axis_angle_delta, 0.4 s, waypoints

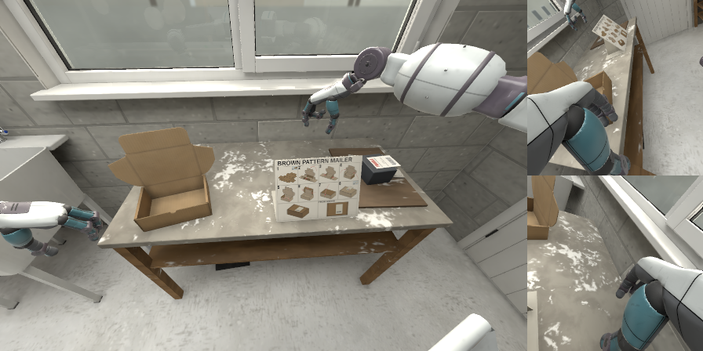R 734 -489 1016, 0 0 -100, 89 46 0, 46, tips 20 13 152, 22 103 153, 9 55 93. L 639 333 906, 0 0 -100, -15 99 0, 67, tips 21 -16 153, 30 -103 154, 6 -104 155. Base. Head -24 43. Camera 222 -34 1361, 67 -30 -68, -41 -91 0

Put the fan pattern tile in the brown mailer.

right position: -1.0 -10.5 -2.2; rotation: -0.03 0.01 1.00 9.2; gripper: 4.7; thumb: 0.1 -0.1 0.0; index: 0.0 0.0 0.0; middle: 0.0 0.0 0.0
left position: 0.0 0.0 0.0; gripper: 7.0; thumb: 0.0 0.3 0.0; index: 0.0 -0.1 0.0; middle: 0.0 0.0 0.0
base: 0.0 0.0 0.0
